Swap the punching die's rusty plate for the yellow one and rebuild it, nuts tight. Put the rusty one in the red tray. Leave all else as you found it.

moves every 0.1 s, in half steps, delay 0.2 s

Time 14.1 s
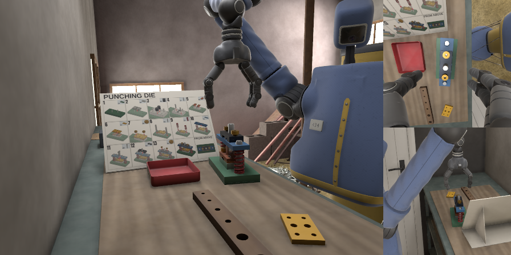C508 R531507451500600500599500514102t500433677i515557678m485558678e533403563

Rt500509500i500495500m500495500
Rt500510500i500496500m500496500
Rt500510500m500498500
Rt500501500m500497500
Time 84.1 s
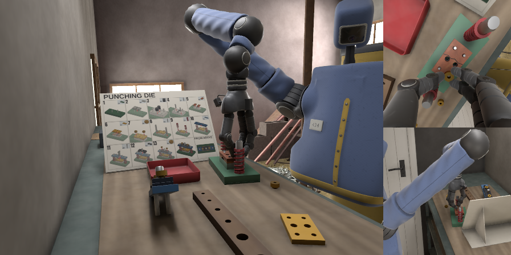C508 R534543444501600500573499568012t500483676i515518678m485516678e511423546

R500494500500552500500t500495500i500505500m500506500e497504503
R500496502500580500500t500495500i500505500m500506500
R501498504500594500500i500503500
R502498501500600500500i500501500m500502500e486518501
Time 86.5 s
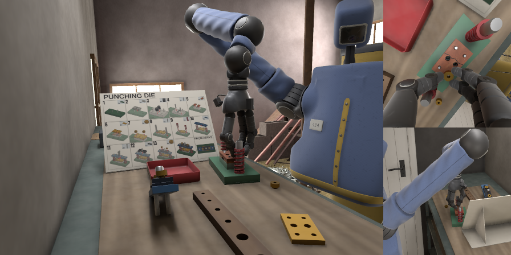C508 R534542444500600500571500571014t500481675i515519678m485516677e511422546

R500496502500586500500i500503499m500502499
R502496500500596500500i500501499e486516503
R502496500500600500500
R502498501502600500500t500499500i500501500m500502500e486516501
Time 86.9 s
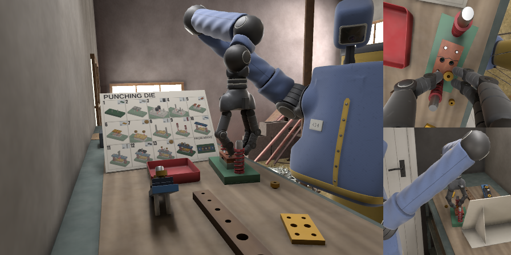C508 R534542444500600500595500532019t500479676i515522677m485519677e510423547

R503500503502600500500t500502501i500498501m500498501
R503500503500600500500m500498501e486518503
R504500501500588500500t500503501i500497501m500498501
R504502501500550500500t500504500i500496500m500497500
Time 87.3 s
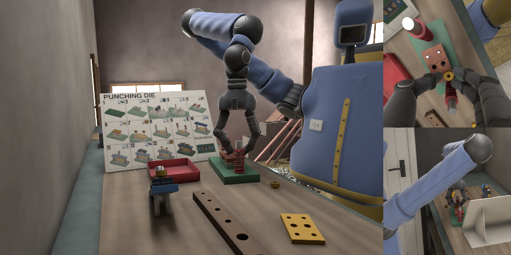C508 R533542445500600500592500461019t500479676i515522677m485520677e507427547

R504504499500508500500i500495500m500496500
R501502498500470500500t500501500i500499500m500499500
R501500498500442500500t500512495i500492497m500492497e506492501
R501498498500418500500t500522490i500484493m500485494
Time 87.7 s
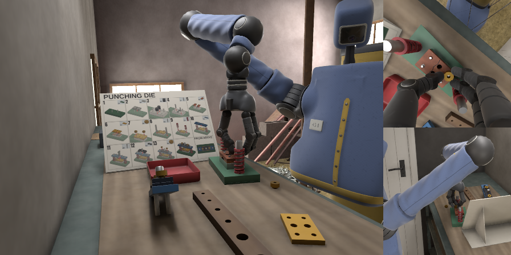C508 R534543445500600500578500438013t500482677i515518678m485517678e506429547

R503498497500404500500t500523488i500482492m500484493
R503498497500400502500t500522489e512486499
R503496497500400502500t500520490m500485494
R505496497500400502500t500520490e512484499
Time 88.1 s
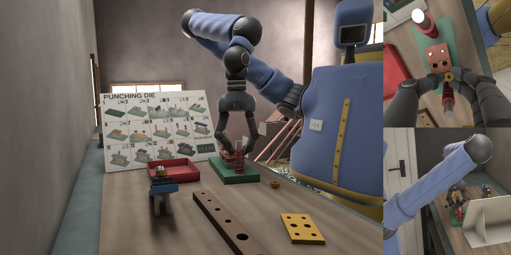C508 R533543444500600500600500493009t500484675i515517677m485515677e507427547

R503496497500406500500t500521490
R504496499500436500500e507490502
hold
R502496500498494500500
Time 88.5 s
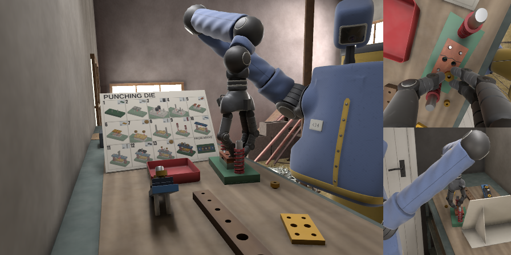C508 R534543444500600500581500558009t500484675i515517677m485515677e510423546

hold
hold
R502498500500490502500t500518492i500486495m500487495
R504496499500480502500t500508497i500494498m500495498
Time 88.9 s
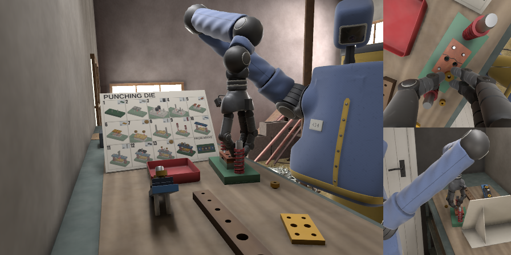C508 R534543444500600500578500563009t500484675i515517677m485515677e510423547

R502494500500484500500t500499500i500501500m500501500
R502492500500500500500t500498500i500502500m500502500
R502492501500536500500t500497500i500503500m500503500
R502492501500570500500t500497500i500503500m500503500e493508504
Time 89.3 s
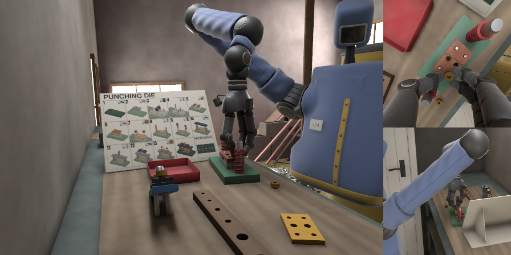C508 R534542444500600500571500570012t500483676i515518678m485517677e511422546

R500496502500590500500t500494500i500505500m500505500e490512502
R502496501502598500500i500503500
R502498501502602500500e484520502
R502498501500600500500t500500501m500501501
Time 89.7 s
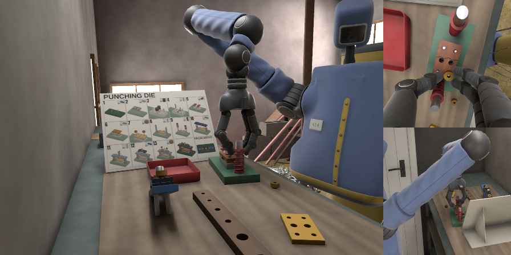C508 R534542444500600500597500526021t500478676i515522678m485521677e510423547

R504500501500600500500t500504501i500496501m500497501e486518503
R505500503500598500500
R504502501502574500500t500506500i500496500m500495500
R502502500502534500500t500505500i500494500m500494500
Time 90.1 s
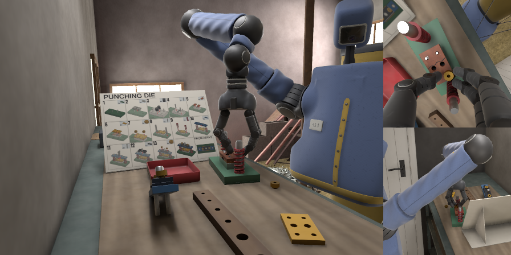C508 R534542445500600500589500454021t500478677i515522678m485522678e507427548

R501502498500492500500t500504499i500496499m500497499e500500500
R503500497500458500500t500511495i500491497m500492497e505494503
R503500497500430500500t500518491i500486494m500488494
R501500498500412500500t500518491i500486494m500488495e506492501
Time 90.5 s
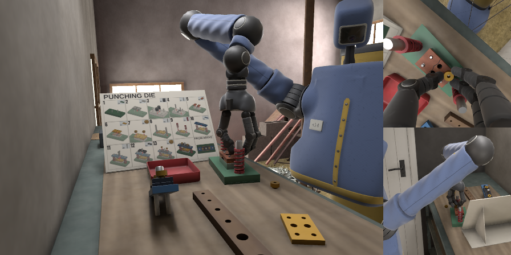C508 R534542445500600500580500440013t500482677i515518679m485517678e506429547

R503498497498402500500t500518492i500485495m500488496
R503498497499398502500t500520491i500483494m500486495e511486502
R503498497500400502500t500521490i500483493m500485494
R505498497500402502500e512486499
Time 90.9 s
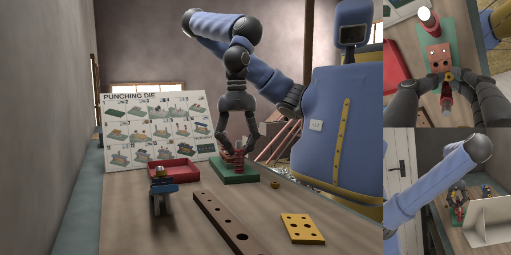C508 R533543444500600500600500501009t500484676i515517678m485515677e508426547

R503498497500412500500t500514495i500489496m500491497
R504498499498438500500t500503499i500498500m500498500
R502496500498464500500t500499500i500501500m500501500e505494503
R502494500500484500500t500498500i500503500m500503500
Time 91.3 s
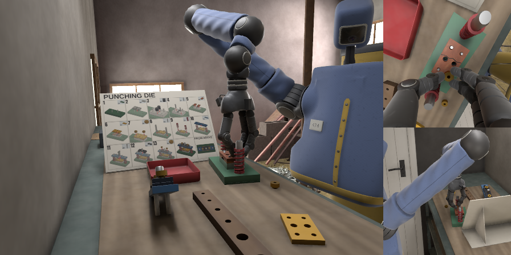C508 R534543444500600500578500562010t500483676i515516678m485515677e510423546

R502492500500506500500t500497500i500503500m500504500
R500494500500544500500t500496500i500505500m500505500
R500496502500576500500t500495500m500506500
R502498501500594500500m500504500e486516501
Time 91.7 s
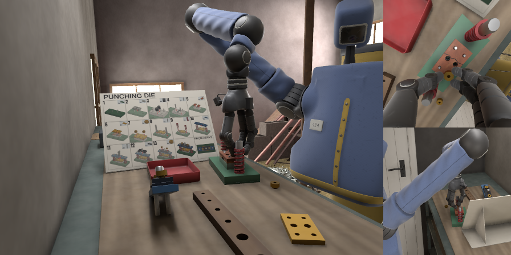C508 R534542444500600500575500566016t500480676i515520678m485519678e511422547

R502498501500598500500t500497500
R502498501502600500500e488516501
R502498501502600500500t500502500i500497500m500499500
R504498501502600500500t500505500i500495500m500496500e488516501
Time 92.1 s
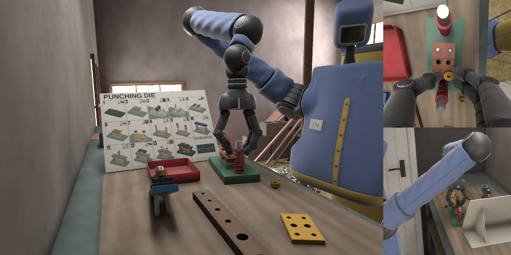C508 R533542444500600500600500504025t500476676i515523678m485523678e509425547

R504500501500596500500i500495500
R504502501500566500500t500505500i500495500m500496500
R502504501t500505500i500499500m500496500
R502502500500484500500t500501500i500501500m500496500
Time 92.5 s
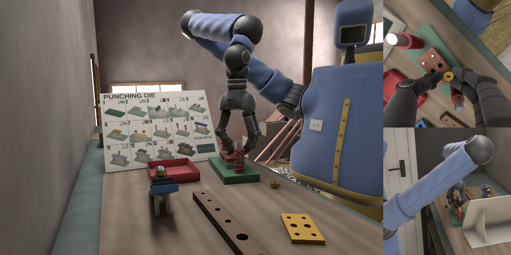C508 R534542445500600500579500439017t500480676i515519678m485520678e506428547

R501500498500452500500i500499500m500500501e506492501
R503498495500426502500t500508497i500491497m500495498
R503498495500408502500t500519492i500482494m500488495
R503500497500402500500t500527487i500477490m500482492e509490502
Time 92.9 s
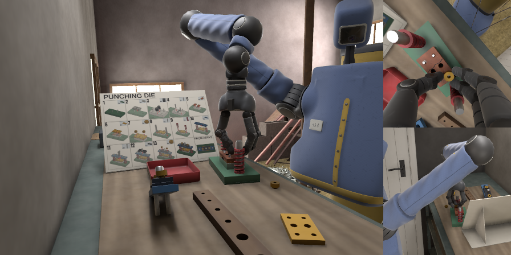C508 R533542445500600500588500453015t500481677i515520679m485518678e506428547

R501498498500400500500t500525487i500479491m500485493
R503498497500400500500t500523489i500480492m500485494e511486502
R503498497498402500500i500481492m500486494
R503498497498416500500t500513495i500489496m500492497
